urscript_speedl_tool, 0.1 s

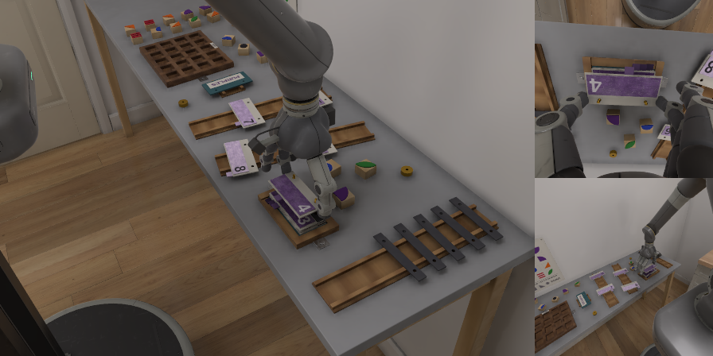R 24 656 726, 0 100 1, -47 -1 88, 114, tips 0 -72 176, 30 95 176, 0 65 178, -30 95 176. Camera 723, -4 66 75, 100 7 0

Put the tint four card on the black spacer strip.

speedl(in_tool([0.000, 0.000, 0.076, 0.00, 0.00, 0.00]), a=5)
rq_move(90)
set_thumb([0.000, 0.000, 0.000])
set_index([0.000, 0.000, 0.000])
set_middle([0.000, 0.000, 0.000])
set_ring([0.000, 0.000, 0.000])
